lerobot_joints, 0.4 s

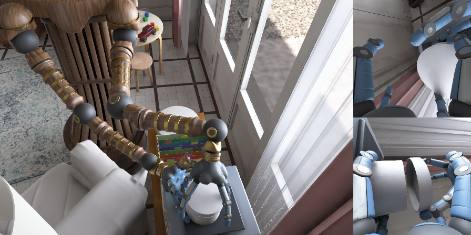R joints -40 52 -13 38 32 17 23, 859 501 480, 72 65 23, 35 -63 69, 195, tips 0 -120 173, 119 0 173, 0 119 173, -120 1 173. L joints -9 84 72 72 -41 -93 -26, 943 501 551, 59 -17 -79, -73 -52 -44, 195, tips 0 119 172, 105 0 178, 0 -104 179, -121 -2 172. Torso joints 107. Camera 1308 334 1492, -64 10 -76, 13 99 2
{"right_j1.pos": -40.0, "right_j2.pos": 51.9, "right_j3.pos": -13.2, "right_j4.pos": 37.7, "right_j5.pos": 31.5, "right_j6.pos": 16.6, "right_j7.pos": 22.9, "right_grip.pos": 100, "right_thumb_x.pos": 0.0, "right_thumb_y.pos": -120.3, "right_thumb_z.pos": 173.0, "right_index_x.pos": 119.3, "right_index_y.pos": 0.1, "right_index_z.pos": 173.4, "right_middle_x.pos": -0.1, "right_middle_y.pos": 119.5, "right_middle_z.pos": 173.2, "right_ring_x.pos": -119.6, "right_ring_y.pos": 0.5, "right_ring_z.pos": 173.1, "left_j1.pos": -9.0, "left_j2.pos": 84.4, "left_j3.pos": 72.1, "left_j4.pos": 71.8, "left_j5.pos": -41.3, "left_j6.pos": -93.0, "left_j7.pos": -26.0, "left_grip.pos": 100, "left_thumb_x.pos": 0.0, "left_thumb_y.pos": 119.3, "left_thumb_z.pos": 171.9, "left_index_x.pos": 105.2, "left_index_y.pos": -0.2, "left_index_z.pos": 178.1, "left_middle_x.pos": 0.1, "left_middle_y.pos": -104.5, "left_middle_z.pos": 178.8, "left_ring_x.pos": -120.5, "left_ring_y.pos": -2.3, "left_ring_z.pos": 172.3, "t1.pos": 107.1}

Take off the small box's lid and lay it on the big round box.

{"right_j1.pos": -40.0, "right_j2.pos": 52.1, "right_j3.pos": -13.3, "right_j4.pos": 37.3, "right_j5.pos": 31.5, "right_j6.pos": 16.7, "right_j7.pos": 23.1, "right_grip.pos": 100, "right_thumb_x.pos": 0.0, "right_thumb_y.pos": -132.3, "right_thumb_z.pos": 162.8, "right_index_x.pos": 128.9, "right_index_y.pos": 0.1, "right_index_z.pos": 165.8, "right_middle_x.pos": -0.1, "right_middle_y.pos": 128.8, "right_middle_z.pos": 166.0, "right_ring_x.pos": -132.4, "right_ring_y.pos": -0.6, "right_ring_z.pos": 163.4, "left_j1.pos": -7.6, "left_j2.pos": 84.6, "left_j3.pos": 72.3, "left_j4.pos": 70.3, "left_j5.pos": -40.6, "left_j6.pos": -92.0, "left_j7.pos": -25.5, "left_grip.pos": 97, "left_thumb_x.pos": 1.0, "left_thumb_y.pos": 112.1, "left_thumb_z.pos": 174.9, "left_index_x.pos": 105.5, "left_index_y.pos": -0.2, "left_index_z.pos": 178.4, "left_middle_x.pos": 0.1, "left_middle_y.pos": -104.4, "left_middle_z.pos": 178.9, "left_ring_x.pos": -110.9, "left_ring_y.pos": 4.7, "left_ring_z.pos": 176.4, "t1.pos": 106.9}
